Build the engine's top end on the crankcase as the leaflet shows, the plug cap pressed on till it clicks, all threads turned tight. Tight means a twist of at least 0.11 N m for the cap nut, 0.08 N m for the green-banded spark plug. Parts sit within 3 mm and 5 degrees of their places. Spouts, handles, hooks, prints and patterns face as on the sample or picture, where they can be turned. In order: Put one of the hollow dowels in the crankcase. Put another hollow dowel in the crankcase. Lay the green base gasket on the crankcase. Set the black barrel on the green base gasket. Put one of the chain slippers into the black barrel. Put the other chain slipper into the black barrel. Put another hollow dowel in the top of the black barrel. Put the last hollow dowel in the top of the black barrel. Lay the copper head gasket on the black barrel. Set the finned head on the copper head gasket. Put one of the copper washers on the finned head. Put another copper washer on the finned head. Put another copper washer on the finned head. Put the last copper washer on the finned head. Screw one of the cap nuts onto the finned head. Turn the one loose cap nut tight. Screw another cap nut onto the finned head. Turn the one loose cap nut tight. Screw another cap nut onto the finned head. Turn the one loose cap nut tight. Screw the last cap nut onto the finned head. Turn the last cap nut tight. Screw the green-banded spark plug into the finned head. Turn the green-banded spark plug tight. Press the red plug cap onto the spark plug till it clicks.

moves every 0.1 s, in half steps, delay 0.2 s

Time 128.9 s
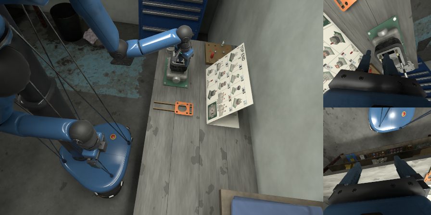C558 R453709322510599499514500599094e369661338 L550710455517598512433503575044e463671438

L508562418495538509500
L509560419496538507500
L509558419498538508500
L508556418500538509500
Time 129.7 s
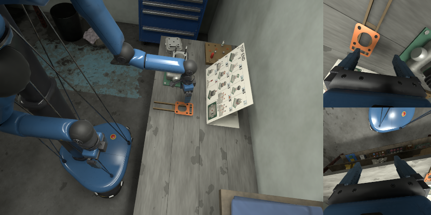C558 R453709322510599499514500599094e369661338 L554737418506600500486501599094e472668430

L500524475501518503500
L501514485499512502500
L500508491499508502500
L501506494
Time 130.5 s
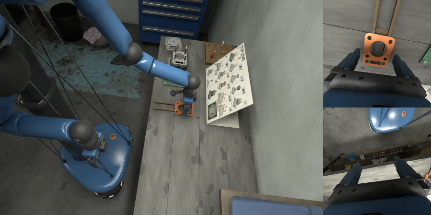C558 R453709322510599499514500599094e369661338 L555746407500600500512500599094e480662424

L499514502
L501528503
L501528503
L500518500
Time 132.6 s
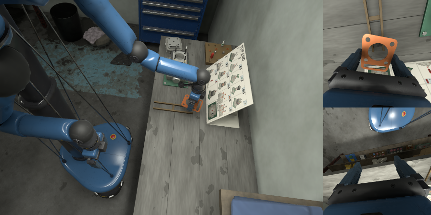C558 R453709322510599499514500599094e369661338 L564731405500600500545500589086e487658423

L551418489500546500500
L550418491502546501500
L550420491502546501500
L549422490500544500500
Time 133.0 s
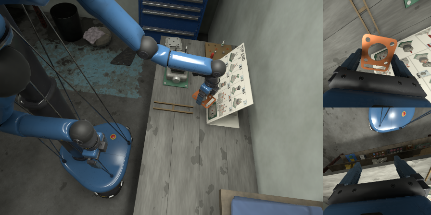C558 R453709322510599499514500599094e369661338 L576714403500600500574500567086e497649421

L538436493500536500500
L528454495500526500500
L513476498500514500500
L503492499
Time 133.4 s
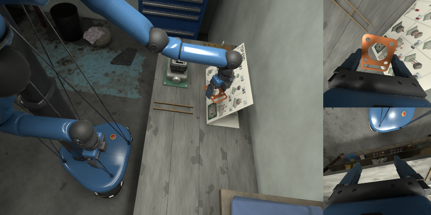C558 R453709322510599499514500599094e369661338 L586699401500600500591500542086e507637418

hold
hold
hold
B499501499
B497504497
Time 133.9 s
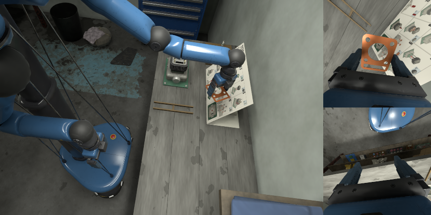C558 R453709322510599499514500599094e369661338 L587697400500600500592500538086e509634418

B495509495
B493513494
B491516492
B489518490
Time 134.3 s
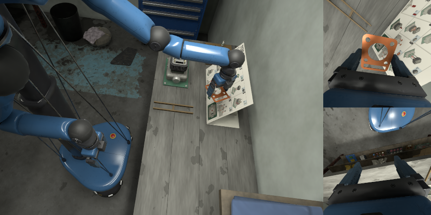C558 R451710323510599499515500599094e368661340 L586697400500600501593500537086e508634419

B487522488
L500498500 B486525486
B484528485
B483530483
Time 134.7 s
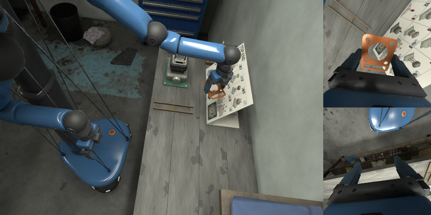C558 R445710332510599498518500598094e363661350 L582697405500600500594500534086e505634425

B481533482
B480536481
B478538480
B478540478
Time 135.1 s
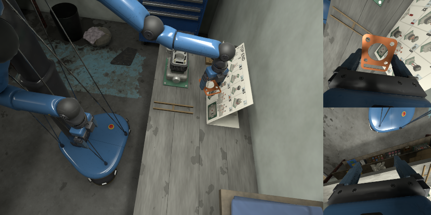C558 R437710345510599498524500597094e356661367 L578697410500600500596500529086e502634434

B477542477
B476544476
B475545475
B474546475
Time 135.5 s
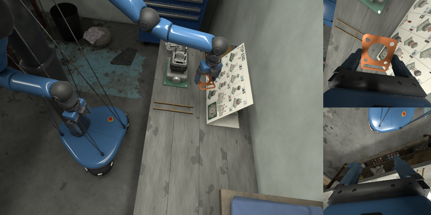C558 R427709362510599497530500595094e348661389 L572697418500600500597500523086e498634446

B474546475
B474547475
B474547474
B473547474
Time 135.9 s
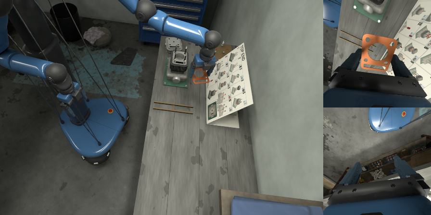C558 R417709383509599496537500593094e340661416 L566697427500600500599500515086e495634461

B473547474
B474547475
B475546475
B475545476
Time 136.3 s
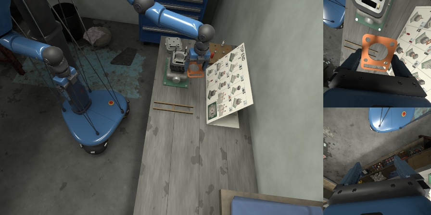C558 R408709405509599495545500589094e335661443 L560697437500600500600500507086e492634476

B475544476
B476542477
B478540478
B479538479
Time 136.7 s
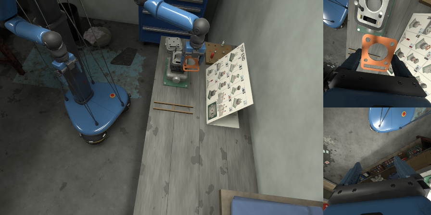C558 R402709426509599495551500586094e331661470 L556697447500600500600500499086e491634491

B480536480
B481533482
B482531483
B484528484
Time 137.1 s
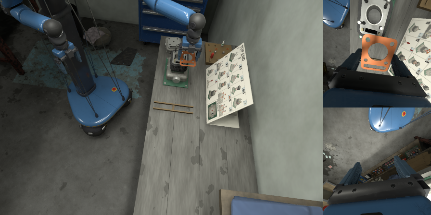C558 R398709444508599494557500582094e330661493 L553697455500600500600500493086e491634504

B485525486
B487522488
B489519490
B491516491
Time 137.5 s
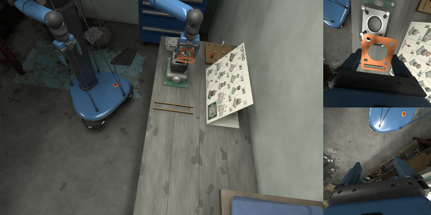C558 R396709458508599494560500580094e330661511 L551697461500600500599500489086e491634513

B493513493
B495509495
B497505497
hold
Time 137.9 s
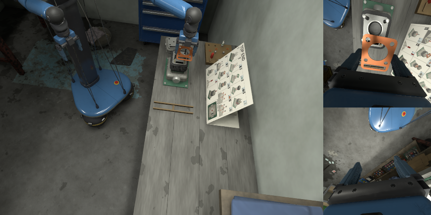C558 R395709465508599493562500578094e331661521 L550697464500600500599500486086e492634519

hold
hold
hold
hold
